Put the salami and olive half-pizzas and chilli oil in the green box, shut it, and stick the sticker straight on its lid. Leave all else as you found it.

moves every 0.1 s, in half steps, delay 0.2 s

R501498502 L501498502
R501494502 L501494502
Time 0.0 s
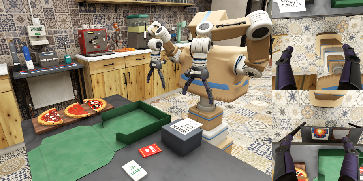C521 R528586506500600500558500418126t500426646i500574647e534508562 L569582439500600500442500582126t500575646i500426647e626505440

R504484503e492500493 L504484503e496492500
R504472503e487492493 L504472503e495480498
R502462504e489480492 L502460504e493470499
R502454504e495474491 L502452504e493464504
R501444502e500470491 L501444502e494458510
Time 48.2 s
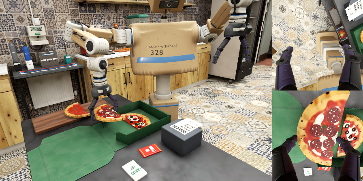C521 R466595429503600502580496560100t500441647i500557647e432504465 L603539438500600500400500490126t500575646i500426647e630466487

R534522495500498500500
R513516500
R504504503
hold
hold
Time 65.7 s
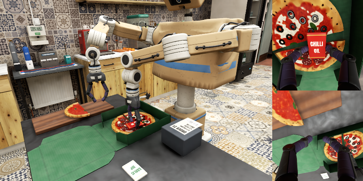C521 R450589453500600500596500527026t500479646i500521647e462499502 L494610432500600500544500410045t500529646i500468647e537521407

R527520424 L503478501t500510500i500493500e497482504
R521514446 L503458501e498460501
R512506471 L504442503t500506500i500497500e503446501
L505436502t500501500e504444498
R503496501 L503438501i500501500e504452500
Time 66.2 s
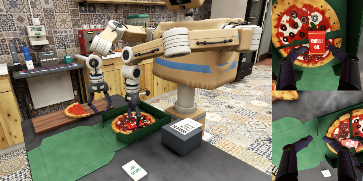C521 R455594435500600500596500527026t500479646i500521647e475507484 L494602432500600500544500410061t500539646i500461647e537513407

L501452497501498502500e506458499
L496470472504494512500
L489482442511490524500
L486486419516484537500
L482484408518480542500
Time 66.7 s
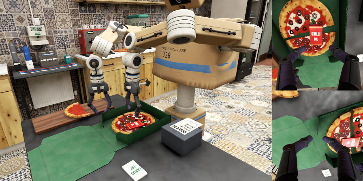C521 R455594435500600500596500527026t500479646i500521647e475507484 L492592426490599503547508412060t500538646i500462647e542503396

L480484404520480546500
L478486405519480547500
L476486406519480547500
L476486406519480547500
R503498505 L475490407518482545500
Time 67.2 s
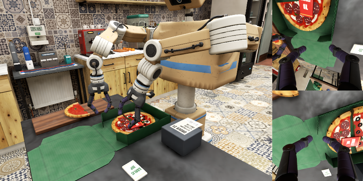C521 R455594435500600500596500527026t500479646i500521647e475507484 L484588400448585514552544427060t500538646i500462647e567512365

L470496407517482543500
L461514412513484536500
L451534422508488527500
L444548439504494516500
L444556455
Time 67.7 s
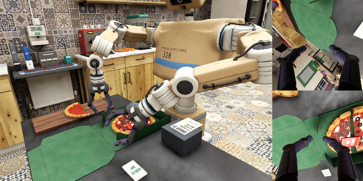C521 R456594435500600500596500527026t500479646i500521647e475507485 L474590375421560514543569442060t500538646i500462647e582528358

L452550469
L467536481
L483518493
hold
L501498506
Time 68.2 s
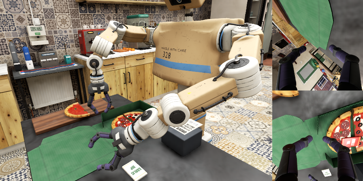C521 R455594435500600500596500527026t500479646i500521647e475507485 L463601365420558514541571443060t500538646i500462647e571536365

hold
hold
hold
R502498508 L500496504
R501498511 L499496507
L499496507
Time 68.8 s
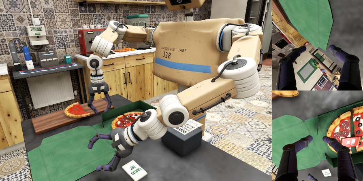C521 R455594435500600500596500527026t500479646i500521647e475507485 L463602366420558514541571442060t500538646i500462647e571537365

hold
R503498505
hold
R503500505 L502500504t500493500i500507500
R503508505 L501520506t500488500i500512500
R503520505500498500500 L501534506t500488500i500512500
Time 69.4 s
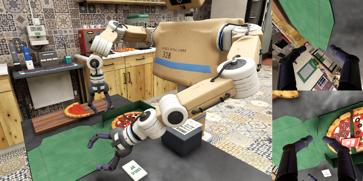C521 R455594435500600500596500527026t500479646i500521647e474507485 L463602366420558514541571442060t500538646i500462647e571537366

R503536505 L501522506t500497499i500505499
R503546505500500500500 Lt500493498i500510497
R502548504 L504498503500498500500t500497499i500504499
R501542506 Lt500494499i500508499
R502520504 Lt500502501i500498501
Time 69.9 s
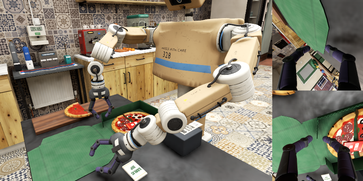C521 R456603435500600500596500528026t500479646i500521647e475514483 L462607367420558514541571443034t500526645i500475645e570540368

R503504505 Lt500502501
Li500496501
hold
hold
Rt500501500i500498500 L502498504
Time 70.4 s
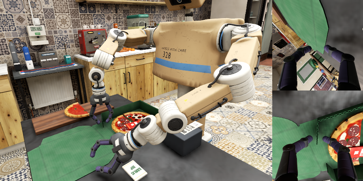C521 R456608436500600500596500528026t500479646i500521647e475516483 L463607367420558513542571443033t500525646i500475646e570540368

Rt500505500i500495500 L500506504
Ri500495500 L500514504
Rt500505500i500494500 L501508506
Rt500505500i500494500
Rt500505500i500494500
Rt500505500i500494500
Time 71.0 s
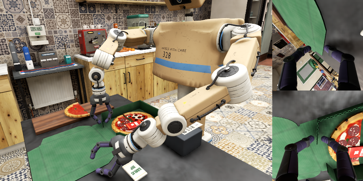C521 R455608436500600500596500528015t500484646i500515647e475516483 L462609367420558513542571443033t500525646i500475646e569542369

Rt500505500i500494500
Rt500505500i500494500
R503492505498500501500t500505500i500494500
R503488505497500504500t500503498i500493497 Lt500502500
R505484509493500504500t500512494i500480489 Lt500502501
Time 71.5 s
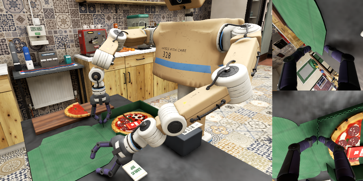C521 R456608436500600500596500528001t500491646i500508647e475516484 L462609367420558513542571443033t500525646i500475646e569542369

R505478509489500501500t500520488i500469479
R505474509484500500500t500523486i500467477
R505476509483500498500t500524486i500467478
R502484508485500492500t500523487
R501492506486500491500
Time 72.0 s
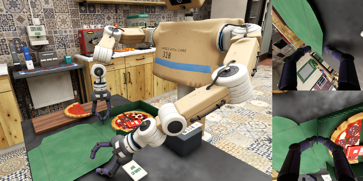C521 R456603436498599490596505527000t500492645i500506646e466511494 L462609367420558513542571443033t500525646i500475646e569542369

L496498509t500502500
R502496504496500497500 L491498516
L491498521
L491498521t500503501e480498513
hold
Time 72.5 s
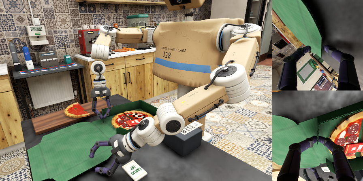C521 R456602437502598482596503527000t500493645i500506646e462511499 L461609369420558513542571443033t500525646i500475646e567542370

hold
L502496504
hold
Lt500503501
hold
R503496501
R502496499
hold
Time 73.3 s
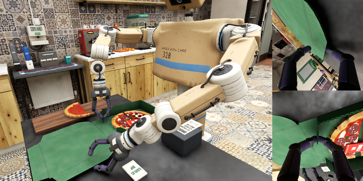C521 R456602437502598482596503527000t500493645i500506646e462511499 L460609371420558513542571443034t500525646i500475646e566541370

hold
Lt500496500i500504500
L501496502t500495500
L501494502t500494500i500504500
Lt500499500i500504501
L503492501t500501500i500504501
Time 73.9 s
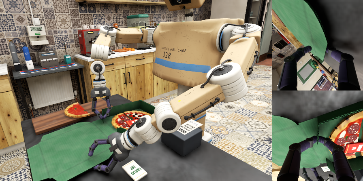C521 R456602436502598482596503527000t500493645i500506646e462511499 L460610371420558513542571443028t500522646i500478646e566541370

L503492501i500505500
L504492503i500506500
L504492503i500506500
L503492501i500506500
Li500506500
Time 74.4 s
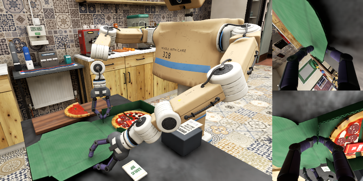C521 R456602436502598482596503527000t500493645i500506646e462511499 L460609371420558513542571443022t500523646i500484647e567541370

R504496503505500504500 Li500506500
R503498501511500508500 Li500506500
R502504499515500506500 L504496503i500506500
R501512497518500504500 Lt500493498i500509496
R499518498516500500500 Lt500484494i500518489
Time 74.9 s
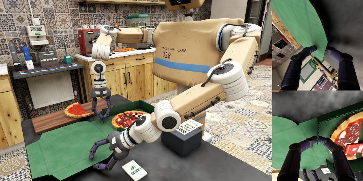C521 R456602436499599488596504527000t500493645i500506646e466511493 L460608371420558513542571443014t500523646i500492647e567541370

R499516498512500501500 Lt500480492i500522485
R500512500506500499500 Li500520488
R501508502504500498500 Lt500483493i500521487
Lt500482492i500523485
Lt500480491i500525483
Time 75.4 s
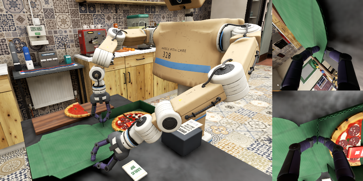C521 R455607435500600500596500527000t500493645i500506646e475516483 L460608370419558513542571443002t500517644i500498644e567541370

Lt500479490i500527482
hold
hold
hold
R503500505t500515492i500479489
